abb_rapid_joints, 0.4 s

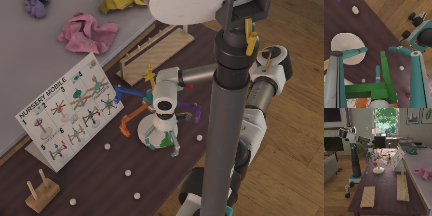R joints 91 90 -112 117 -101 70 111, 331 -404 113, 0 0 -100, -14 99 0, 75, tips 0 -44 199, 38 22 199, -38 22 199. Torso joints 395. Base. Camera -153 409 1574, 32 -52 -79, -86 -51 -1
MoveAbsJ [91.3,90.2,-112.5,116.9,-101.0,70.4,110.8], vmax, fine, tool0;
g_MoveTo 74.6;
Set_thumb [0.0,-44.0,199.0];
Set_index [38.0,21.6,199.2];
Set_middle [-37.5,21.7,199.5];
Set_torso [395.1];
Set_base [0.0,0.0,0.0];

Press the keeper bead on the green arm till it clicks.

MoveAbsJ [88.6,88.4,-114.0,113.5,-101.5,65.9,109.8], vmax, fine, tool0;
g_MoveTo 75.0;
Set_thumb [0.0,-44.2,199.0];
Set_index [38.5,21.9,199.0];
Set_middle [-37.9,21.8,199.5];
Set_base [0.0,0.2,0.0];
